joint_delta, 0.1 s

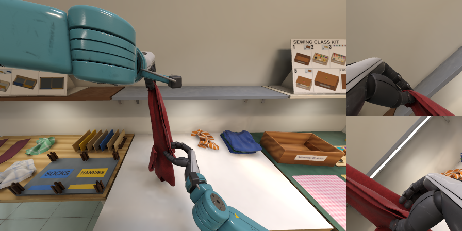R joints 34 22 -56 124 -34 -56 149, 509 11 1040, 56 83 0, 83 -56 -1, 35, tips 15 22 124, 21 72 126, 4 72 125. L joints 148 27 -105 116 56 -79 97, 533 68 1287, 64 1 -77, -77 -1 -64, 0, tips 16 -42 125, 22 -53 126, 3 -46 125. Torso joints 283. Base. Head 0 28. Camera 169 0 1367, 89 0 -46, 0 -100 0

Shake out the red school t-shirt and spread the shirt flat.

R496505502506500501500500t501501500i500500500m500500500 Lt502468484i497523489m501511494
